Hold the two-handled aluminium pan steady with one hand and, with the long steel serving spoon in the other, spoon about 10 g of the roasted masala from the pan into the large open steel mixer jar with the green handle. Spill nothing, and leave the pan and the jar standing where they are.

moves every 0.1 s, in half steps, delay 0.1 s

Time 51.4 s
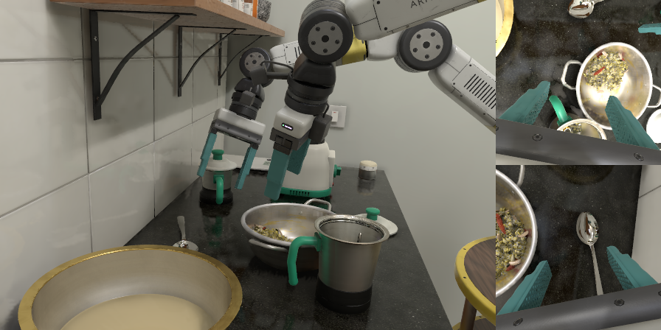C516 R493576478473591469408466482080e597499486 L522559429488593536547474584080e613472382

hold
hold
hold
R504498499
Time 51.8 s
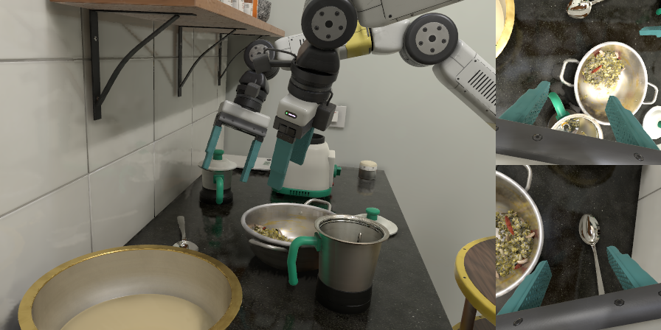C516 R494574478473591469407467482080e599497486 L523557428488593535547474584080e614471382

hold
hold
hold
hold
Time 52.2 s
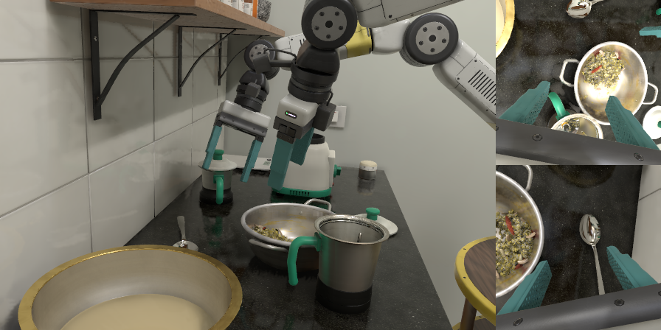C516 R494574478473591468407467482080e599496486 L523557428488593536547474584080e614471382

hold
hold
hold
hold
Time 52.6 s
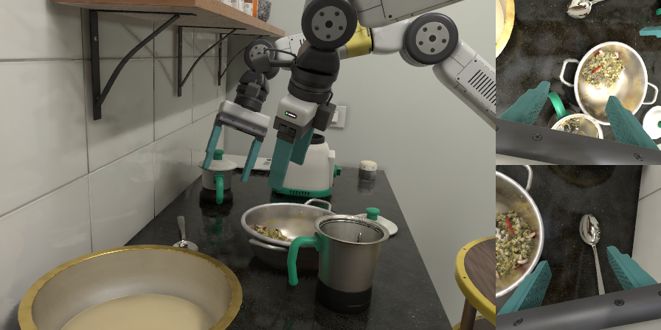C516 R494574478473591468407467482080e599496486 L523557428488593536547474584080e614471382

hold
hold
hold
hold
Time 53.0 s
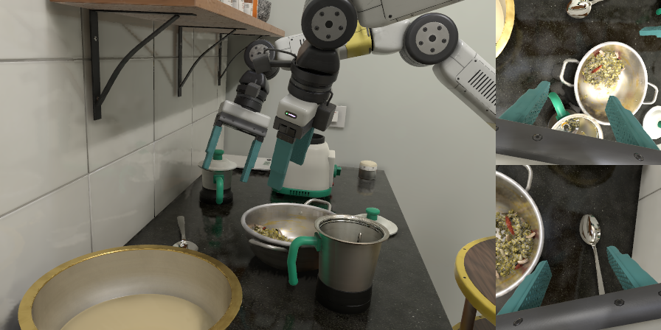C516 R494574478473591468407467482080e599496486 L523557428488593535547474584080e614471382

hold
hold
hold
hold
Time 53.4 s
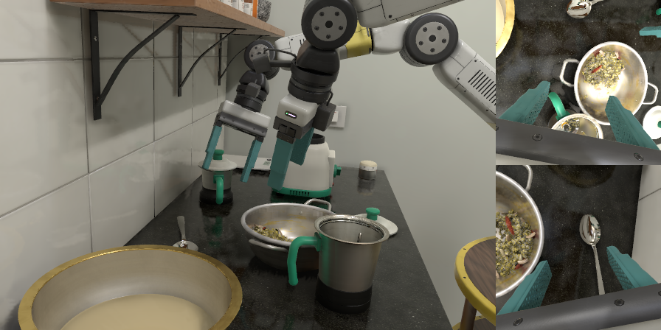C516 R494574478473591468407467482080e599496486 L523557428488593535547474584080e614471382

hold
hold
hold
hold
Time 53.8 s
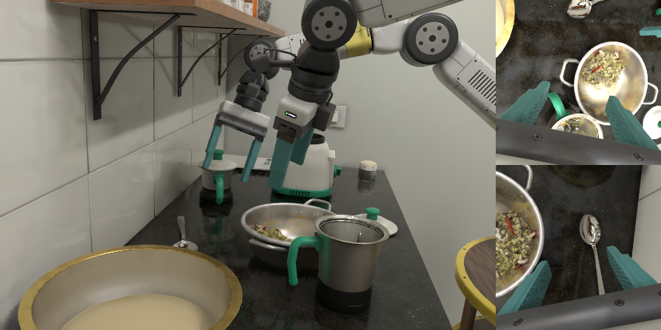C516 R494574478473591468407467482080e599496486 L523557428488593535547474584080e614471382

done
